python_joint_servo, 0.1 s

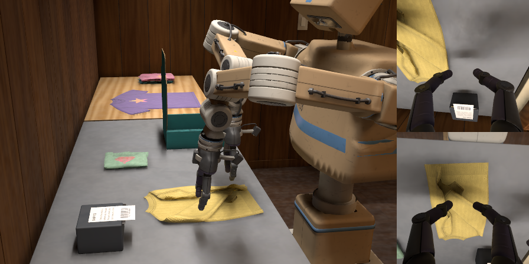R joints 110 -1 -106 106 -69 13 107, 312 -52 108, 0 0 -100, -1 100 0, 39, tips 0 -28 146, 0 28 146. L joints 107 14 -108 98 -67 5 84, 422 110 110, 14 -11 -99, 1 99 -10, 40, tips 0 28 146, 0 -28 146. Torso joints 461. Base. Camera 564 1119 628, -13 -94 -32, -99 13 0
right.servo_j([1.912, -0.019, -1.851, 1.850, -1.212, 0.218, 1.860])
right.gripper.move(0.039)
right.move_thumb(0.000, -0.028, 0.146)
right.move_index(0.000, 0.028, 0.146)
left.servo_j([1.863, 0.245, -1.886, 1.707, -1.167, 0.089, 1.466])
left.gripper.move(0.040)
left.move_thumb(0.000, 0.028, 0.146)
left.move_index(0.000, -0.028, 0.146)
torso.move(0.461)
base.move(0.000, 0.000, 0.000)

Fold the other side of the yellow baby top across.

right.servo_j([1.898, -0.063, -1.841, 1.846, -1.212, 0.206, 1.892])
left.servo_j([1.847, 0.192, -1.889, 1.632, -1.160, 0.088, 1.457])
